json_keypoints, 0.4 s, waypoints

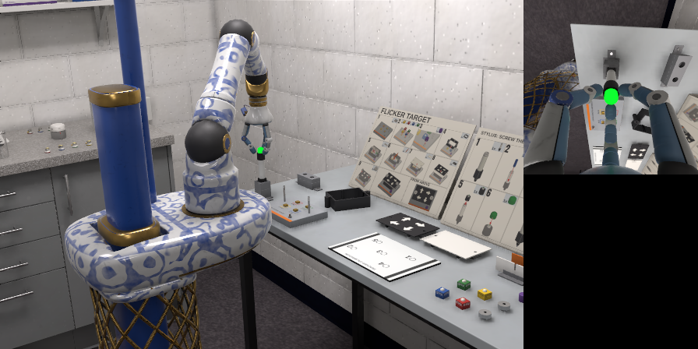R 433 385 171, 0 0 -100, 89 -46 0, 29, tips 0 -22 147, 19 11 146, -20 12 147. Base. Camera -596 -1386 712, 48 83 -29, 86 -52 -5
{"arm": {"points": [433.7, 385.2, 290.9, 411.3, 396.6, 171.0, 454.9, 373.9, 170.8], "thumb": [0.0, -22.2, 146.5], "index": [19.1, 10.5, 146.2], "middle": [-20.5, 12.0, 146.5]}, "base": [0.0, 0.0, 0.000]}

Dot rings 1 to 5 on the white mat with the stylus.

{"arm": {"points": [434.3, 384.9, 276.8, 415.7, 394.3, 156.8, 451.9, 375.4, 156.7], "thumb": [0.0, -17.2, 146.5], "index": [16.5, 9.8, 146.6], "middle": [-16.5, 10.0, 146.5]}, "base": [-0.2, -0.2, 0.000]}
